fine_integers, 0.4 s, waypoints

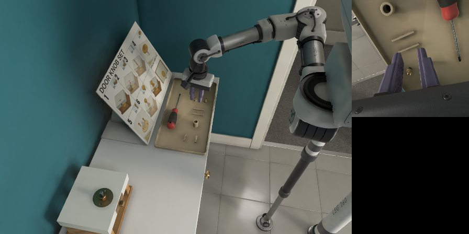R 578 -254 96, 1 1 -100, 98 -18 1, 22. Base. Camera 492 546 926, 13 -63 -76, -98 -19 -1
57820,-25363,9595,24166,20045,227,2186,0,0,0

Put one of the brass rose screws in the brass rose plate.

54820,-32288,6358,22137,22201,107,2186,-8,-8,-1
